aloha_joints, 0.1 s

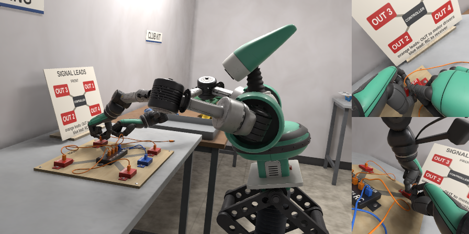R joints 115 33 -114 105 -158 34 -73, 615 41 23, 29 44 -85, 88 23 42, 0, tips 26 82 90, 22 113 121, 6 43 74, -10 40 66, -21 40 59. L joints 121 30 -113 83 79 -47 59, 674 69 30, 2 -13 -99, -99 10 -3, 0, tips 21 -38 107, 19 -56 107, 6 -45 62, -10 -43 56, -22 -42 51. Torso joints 159. Base. Camera 39 1367 419, 24 -95 -19, -96 -26 8
[2.119, 0.522, -1.981, 1.455, 1.374, -0.823, 1.035, 0.00, 0.021, -0.038, 0.107, 0.019, -0.056, 0.107, 0.006, -0.045, 0.062, -0.010, -0.043, 0.056, -0.022, -0.042, 0.051, 2.005, 0.583, -1.985, 1.828, -2.750, 0.585, -1.271, 0.00, 0.026, 0.082, 0.090, 0.022, 0.113, 0.121, 0.006, 0.043, 0.074, -0.010, 0.040, 0.066, -0.021, 0.040, 0.059, 0.159, 0.000, 0.000, 0.000]

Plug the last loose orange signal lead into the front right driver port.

[2.119, 0.516, -1.980, 1.452, 1.376, -0.825, 1.034, 0.00, 0.021, -0.059, 0.091, 0.024, -0.037, 0.092, 0.006, -0.045, 0.062, -0.010, -0.043, 0.056, -0.021, -0.041, 0.052, 2.015, 0.557, -2.014, 1.800, -2.688, 0.566, -1.296, 0.00, 0.026, 0.083, 0.088, 0.019, 0.100, 0.126, 0.006, 0.044, 0.074, -0.010, 0.040, 0.066, -0.021, 0.039, 0.059, 0.158, 0.000, 0.000, 0.000]
